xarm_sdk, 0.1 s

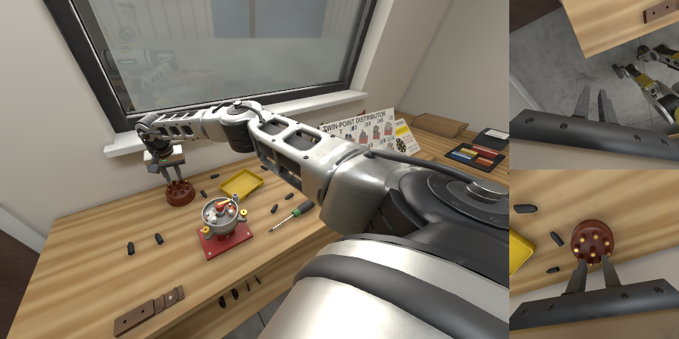R 639 -187 104, 15 -7 -99, 40 91 0, 27. L 332 300 187, 0 0 -100, -76 -66 1, 16. Base. Head -45 38. Camera 101 -61 505, 56 -56 -61, -71 -71 0
right.set_servo_cartesian([639.4, -187.3, 104.1, -179.9, 9.8, 156.2])
right.set_gripper_position(209)
left.set_servo_cartesian([331.7, 300.0, 186.7, 179.7, 0.1, -49.0])
left.set_gripper_position(123)
base.move(0.0, 0.0, 0.0)
head.move(-45.1, 37.9)

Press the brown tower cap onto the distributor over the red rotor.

right.set_servo_cartesian([638.7, -188.1, 82.1, -179.9, 9.8, 156.1])
left.set_servo_cartesian([331.7, 300.0, 186.6, 179.7, 0.1, -49.0])
